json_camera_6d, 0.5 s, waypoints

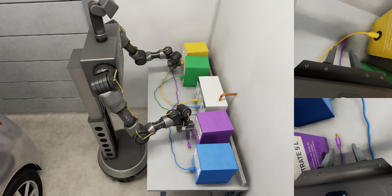R 259 267 1310, 14 89 43, -99 13 5, 54. L 235 -278 1778, 1 25 97, 100 -8 1, 40. Base. Camera 1234, -4 -66 -75
{"right": {"position": [0.259, 0.267, 1.310], "rotation": [0.009, 0.434, -0.901, -0.990, 0.134, 0.054], "gripper": 0.054}, "left": {"position": [0.235, -0.278, 1.778], "rotation": [-0.078, -0.965, 0.249, 0.997, -0.079, 0.008], "gripper": 0.040}, "base": [0.000, 0.000, 0.000]}

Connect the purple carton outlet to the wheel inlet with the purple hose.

{"right": {"position": [0.266, 0.282, 1.317], "rotation": [0.000, 0.395, -0.918, -0.991, 0.122, 0.052], "gripper": 0.051}, "left": {"position": [0.251, -0.276, 1.796], "rotation": [-0.076, -0.966, 0.249, 0.997, -0.077, 0.006], "gripper": 0.040}, "base": [0.000, 0.000, 0.000]}
